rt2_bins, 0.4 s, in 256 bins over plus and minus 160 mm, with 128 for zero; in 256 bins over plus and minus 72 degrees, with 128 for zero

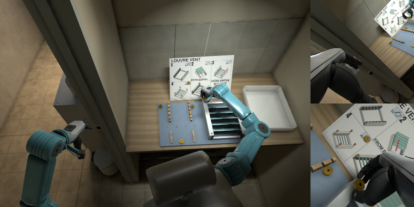R 556 -519 96, -1 0 -100, 98 -21 -1, 28, tips 14 26 124, 22 69 125, 4 68 125. L 434 217 509, 0 0 -100, -82 57 0, 96, tips 15 12 123, 21 -106 124, 4 -106 125. Base. Camera 1 135 1216, 51 -26 -82, -51 -86 -4

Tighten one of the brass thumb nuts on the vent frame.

0 128 127 129 128 128 201 179 129 127 128 127 128 128 128 128 128 128 128 128 128 128 128 0 128 128 128 128 128 128 128 128 128 128 128 128
